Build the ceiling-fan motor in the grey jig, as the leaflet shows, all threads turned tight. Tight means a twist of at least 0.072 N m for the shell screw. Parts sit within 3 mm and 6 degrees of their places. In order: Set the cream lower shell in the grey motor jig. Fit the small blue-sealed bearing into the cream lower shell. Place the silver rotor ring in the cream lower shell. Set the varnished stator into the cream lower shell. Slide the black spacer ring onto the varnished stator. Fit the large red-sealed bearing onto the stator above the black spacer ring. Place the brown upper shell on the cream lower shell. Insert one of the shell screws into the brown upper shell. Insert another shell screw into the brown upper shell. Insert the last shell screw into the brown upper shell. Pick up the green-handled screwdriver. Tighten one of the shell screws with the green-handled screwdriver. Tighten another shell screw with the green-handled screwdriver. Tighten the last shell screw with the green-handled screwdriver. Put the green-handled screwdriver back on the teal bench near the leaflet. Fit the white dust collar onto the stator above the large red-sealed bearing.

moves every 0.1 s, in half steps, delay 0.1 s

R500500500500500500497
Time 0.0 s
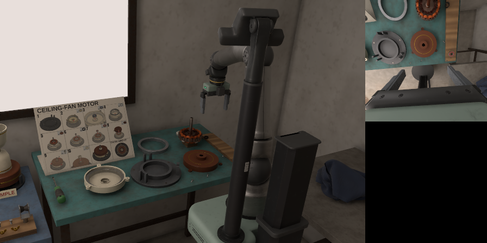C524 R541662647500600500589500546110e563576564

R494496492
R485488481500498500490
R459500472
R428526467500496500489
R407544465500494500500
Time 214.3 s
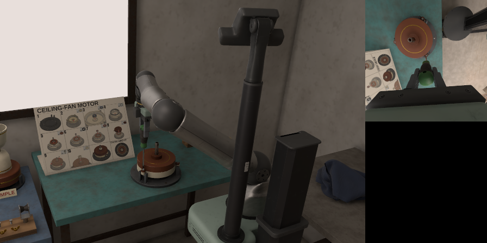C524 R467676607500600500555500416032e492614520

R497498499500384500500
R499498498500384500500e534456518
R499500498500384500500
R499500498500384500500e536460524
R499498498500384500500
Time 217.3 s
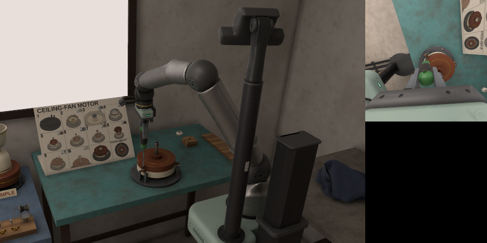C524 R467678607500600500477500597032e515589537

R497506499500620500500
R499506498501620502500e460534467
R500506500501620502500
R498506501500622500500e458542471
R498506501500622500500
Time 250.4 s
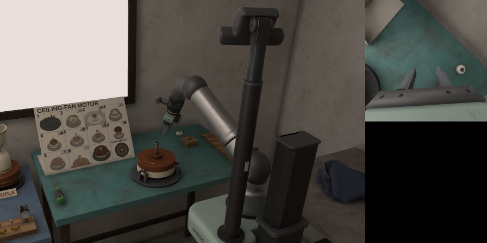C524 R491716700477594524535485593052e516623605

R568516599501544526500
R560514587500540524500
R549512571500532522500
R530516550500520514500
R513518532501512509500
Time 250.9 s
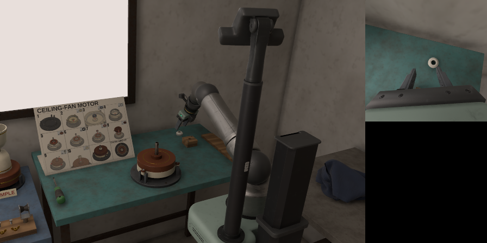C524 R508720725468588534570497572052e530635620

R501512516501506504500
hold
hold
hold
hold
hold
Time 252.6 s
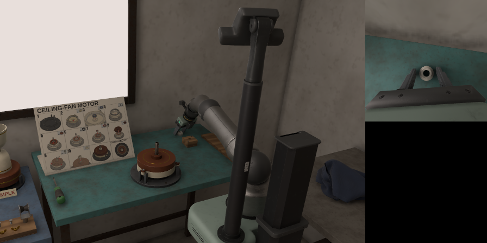C524 R506734734467587536574500568052e534654627

R500500500501500502460
R500500500501500502460
R500500500500500500460
R500500500500500500490
R500500500500500500490
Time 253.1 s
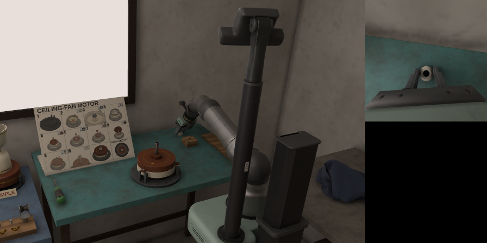C524 R505734734466587537574500568036e534654627

R500500500500500500490
R500500500
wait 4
R505486487e486472487
R510472469
R514454454
R518450441
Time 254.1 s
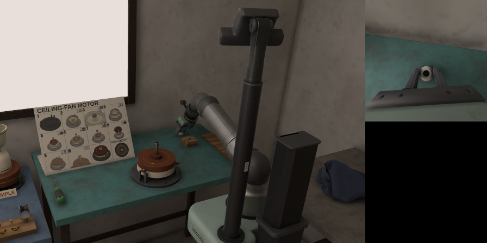C524 R507731731466586537574500568036e532647625

R516446435499500498500
R509446433
R503446430
R495446423
R482442415e487418431
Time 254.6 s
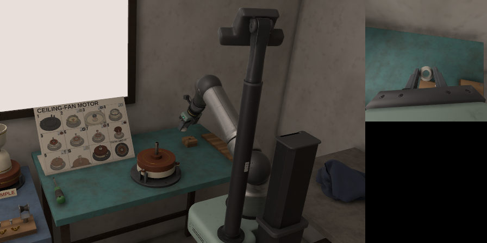C524 R510716713466586537574500568036e530621613

R472440407e482420422
R464440403
R462444403
R459448402
R459452399499500498500
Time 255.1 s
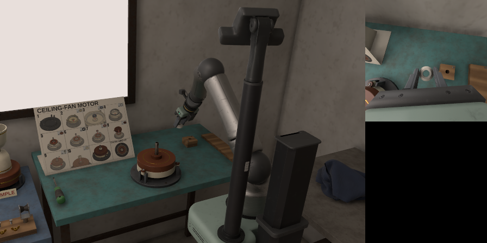C524 R502700688466586537574500568036e528599591

R458460398
R456470394
R456478392e506464418
R456486392
R456494392
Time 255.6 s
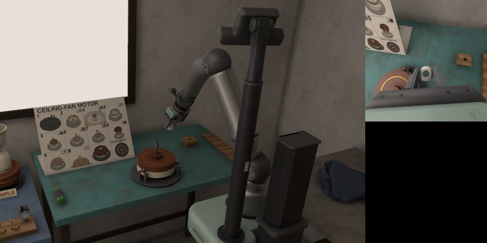C524 R491690659467587537574500567036e530585568

R459498395
R462498407
R468502422499500498500
R479510449
R488516472
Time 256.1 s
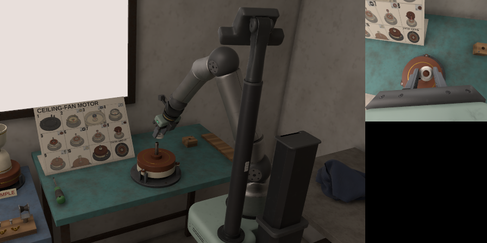C524 R480690632467587537574499567036e533580551

R496514488
hold
hold
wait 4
R500502500
R500506500498500501500
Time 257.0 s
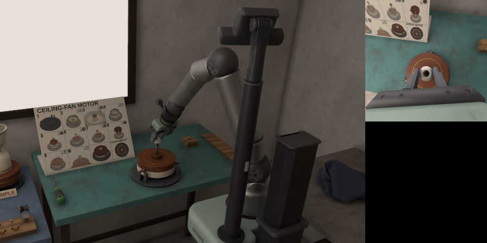C524 R479692629467587537574499567036e532580550

R500510500
R501510502
R500510500
R500510500
R500510500
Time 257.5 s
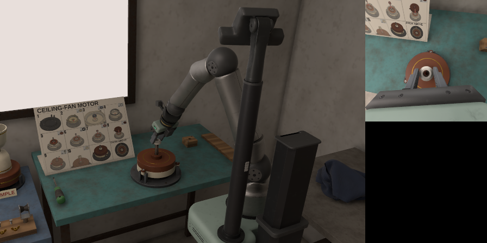C524 R479694629467587536574500567036e532580552

R500510500
hold
R500502500
hold
hold
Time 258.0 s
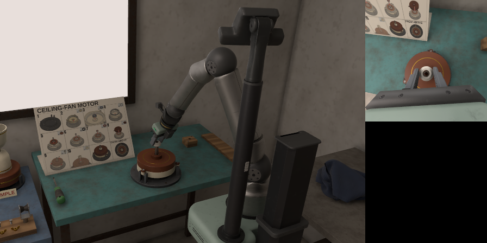C524 R479696629467587536574500567036e532581553

R500514500
R500528500
R500534500
R502536499e500510534
R500534500e503510539
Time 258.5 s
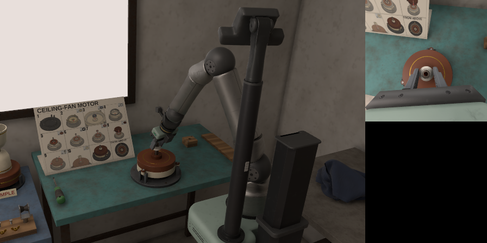C524 R479702629467587536574500567036e531582558

R500528500e509506540
R500520500e511504534
R499514498e510504525
Re506502513
hold
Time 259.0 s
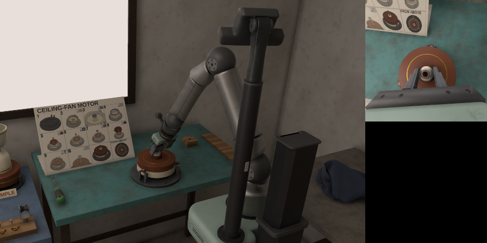C524 R479708629467587536574500567036e533584567

hold
hold
R500502500498498501512
hold
hold
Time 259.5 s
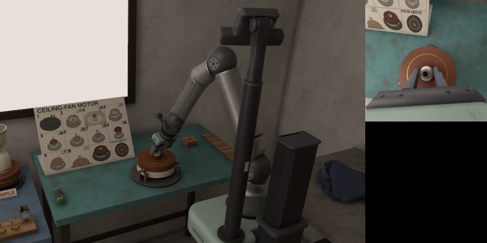C524 R479708628466587535573501568048e534584568

hold
hold
hold
hold
R505484494e486492459
R514464485e488484430
